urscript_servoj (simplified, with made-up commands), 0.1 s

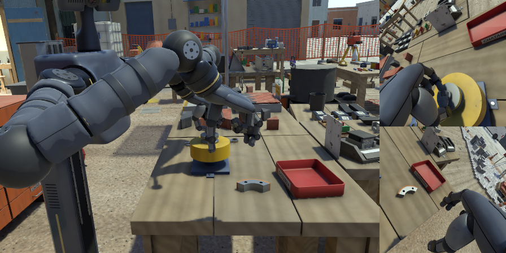R joints 64 71 -41 114 87 -79 9, 493 -303 195, 0 0 -100, 86 51 1, 74, tips 15 2 125, 24 91 125, 6 91 125, -10 40 66, -22 39 60. L joints 97 9 -92 117 71 -114 135, 417 0 121, 0 1 -100, -85 -53 0, 6, tips 18 -32 106, 19 -60 108, 6 -46 63, -10 -43 56, -22 -42 51. Torso joints 642. Base. Camera 509 -911 415, -16 94 -29, 99 15 -5
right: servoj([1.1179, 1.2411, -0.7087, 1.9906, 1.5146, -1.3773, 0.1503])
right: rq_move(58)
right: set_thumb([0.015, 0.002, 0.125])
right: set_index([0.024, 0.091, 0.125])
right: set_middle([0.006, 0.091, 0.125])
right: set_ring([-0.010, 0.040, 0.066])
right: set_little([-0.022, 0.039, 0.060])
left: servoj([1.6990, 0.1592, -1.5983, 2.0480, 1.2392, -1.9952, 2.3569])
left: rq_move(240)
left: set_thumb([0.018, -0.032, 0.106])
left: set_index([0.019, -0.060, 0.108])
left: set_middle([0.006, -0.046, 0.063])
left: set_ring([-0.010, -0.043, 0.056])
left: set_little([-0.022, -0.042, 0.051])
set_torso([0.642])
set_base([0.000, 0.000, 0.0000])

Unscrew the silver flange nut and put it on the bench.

right: servoj([1.1180, 1.2378, -0.7106, 1.9910, 1.5107, -1.3772, 0.1528])
right: rq_move(59)
right: set_little([-0.021, 0.038, 0.059])
left: servoj([1.7801, 0.1713, -1.6213, 2.0554, 1.2988, -1.9392, 2.3500])
left: rq_move(255)
left: set_thumb([0.018, -0.039, 0.102])
left: set_index([0.020, -0.051, 0.103])
left: set_middle([0.006, -0.045, 0.064])
left: set_little([-0.021, -0.042, 0.051])
set_base([0.000, 0.000, 0.0005])
